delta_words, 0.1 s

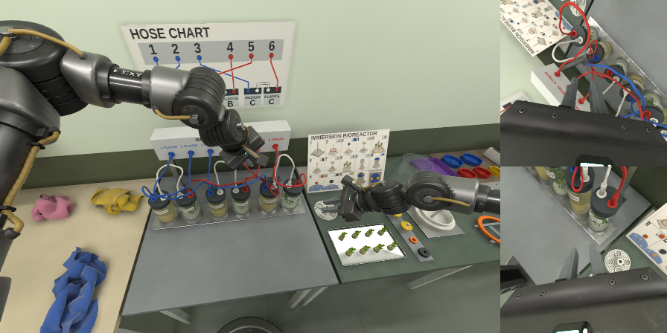R 277 576 376, -50 78 37, 42 -15 89, 22. L 12 390 422, 35 83 44, -75 53 -41, 22. Base. Head 0 45. Camera 782, 0 70 71, 100 0 0

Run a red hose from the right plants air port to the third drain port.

R left 9 down 6 near 20 tipnear 3 ccw 6 tipright 7 L left 25 down 29 near 50 tipnear 5 ccw 8 tipleft 1 B500500500
